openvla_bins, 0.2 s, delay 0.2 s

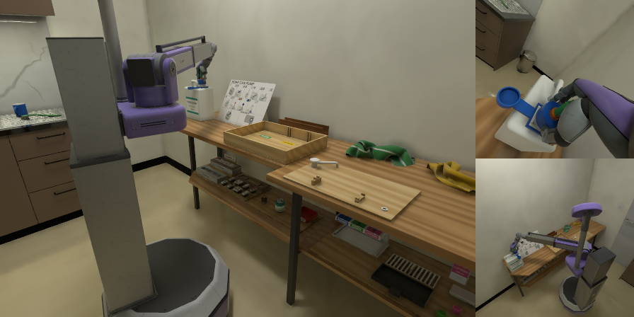R -244 -533 1866, 3 93 38, -62 -28 74, 48, tips 15 14 122, 24 77 123, 7 78 123, -8 31 78, -18 32 71. Base. Camera 1254, -2 -93 -37

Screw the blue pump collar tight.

128 128 128 128 135 131 79 129 135 124 128 121 126 128 123 126 128 127 126 129 128 126 128 128 128
